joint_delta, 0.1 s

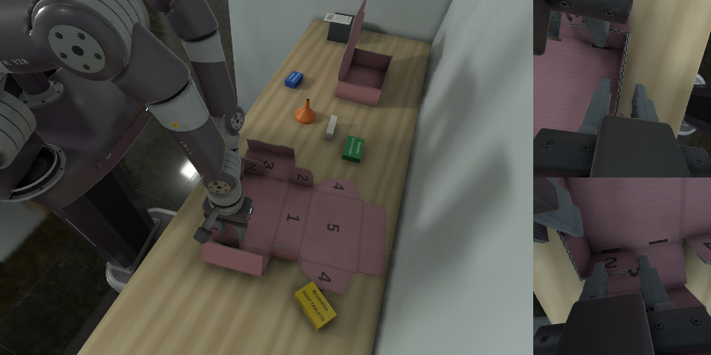R joints -13 30 41 92 0 17 -76, 402 -108 78, 0 0 -100, 100 -1 0, 40. L joints -23 19 70 78 88 28 -153, 345 -42 66, 0 -50 -86, -100 1 -1, 29. Torso joints 752. Base. Camera 560 -401 714, -15 58 -80, 97 26 0

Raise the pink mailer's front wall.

R500505507500503484499501 L484535515454523496491490 B500500500
